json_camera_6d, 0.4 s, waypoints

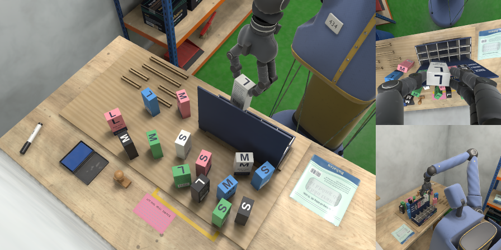R 166 -127 877, -5 58 82, 65 64 -41, 49, tips 0 -36 177, 15 35 178, -15 35 178. Base. Camera 1916, -5 -51 -86
{"arm": {"position": [0.166, -0.127, 0.877], "rotation": [0.755, -0.513, 0.408, 0.653, 0.637, -0.409], "gripper": 0.049, "thumb": [0.000, -0.036, 0.177], "index": [0.015, 0.035, 0.178], "middle": [-0.015, 0.035, 0.178]}, "base": [0.000, 0.000, 0.000]}

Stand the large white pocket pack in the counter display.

{"arm": {"position": [0.183, -0.056, 0.932], "rotation": [0.627, -0.616, 0.477, 0.778, 0.513, -0.362], "gripper": 0.034, "thumb": [0.000, -0.028, 0.175], "index": [0.015, 0.029, 0.177], "middle": [-0.015, 0.028, 0.177]}, "base": [0.000, 0.000, 0.000]}
